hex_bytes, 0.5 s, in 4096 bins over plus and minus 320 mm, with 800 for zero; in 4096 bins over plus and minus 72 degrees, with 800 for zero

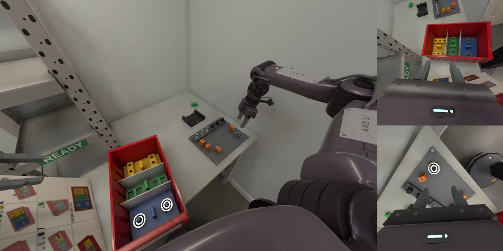R 297 493 521, -9 100 -1, -3 -1 -100, 57. L -388 308 147, 46 77 45, 46 23 -86, 50. Base. Head -24 45. Camera 644, 0 71 70, 100 0 0

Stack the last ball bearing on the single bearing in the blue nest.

8B078D9358017F68337AA8037FE8028008008008C2800800800800800
